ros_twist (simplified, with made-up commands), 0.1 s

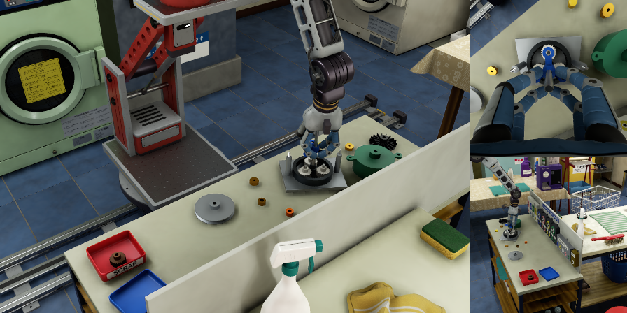R 795 20 109, -14 8 -99, 50 86 0, 18, tips 18 -16 147, 18 18 147, -18 8 144, -18 -9 144. Base. Camera 1548 -766 911, -65 45 -61, 57 82 0

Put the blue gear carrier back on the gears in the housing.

twist: {linear: {x: 0.001, y: 0.005, z: -0.095}, angular: {x: 0.04, y: 0.02, z: 0.00}}
gripper: {position: 0.003}
thumb: {thumb_x: 0.000, thumb_y: 0.000, thumb_z: 0.000}
index: {index_x: 0.000, index_y: 0.000, index_z: 0.000}
middle: {middle_x: 0.000, middle_y: 0.000, middle_z: 0.000}
ring: {ring_x: 0.000, ring_y: 0.000, ring_z: 0.000}
cmd_vel: {linear: {x: 0.000, y: 0.000}, angular: {z: 0.00}}
